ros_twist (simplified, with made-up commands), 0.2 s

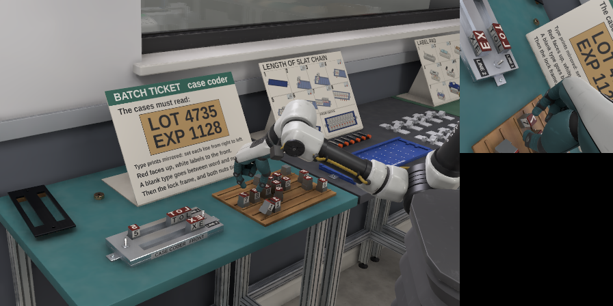R 456 -384 85, -4 -21 -98, 98 -19 0, 13, tips 15 27 124, 15 67 125, 6 43 73, -10 40 66, -21 39 59. Base. Camera 335 744 637, 14 -91 -38, -98 -18 5

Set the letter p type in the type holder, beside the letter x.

twist: {linear: {x: -0.148, y: -0.162, z: 0.002}, angular: {x: -0.49, y: 0.05, z: 0.63}}
gripper: {position: 0.013}
thumb: {thumb_x: 0.000, thumb_y: 0.000, thumb_z: 0.000}
index: {index_x: 0.000, index_y: 0.000, index_z: 0.000}
middle: {middle_x: 0.000, middle_y: 0.004, middle_z: 0.007}
ring: {ring_x: 0.000, ring_y: 0.000, ring_z: 0.000}
little: {little_x: 0.000, little_y: 0.000, little_z: 0.000}
cmd_vel: {linear: {x: 0.000, y: 0.000}, angular: {z: 0.00}}
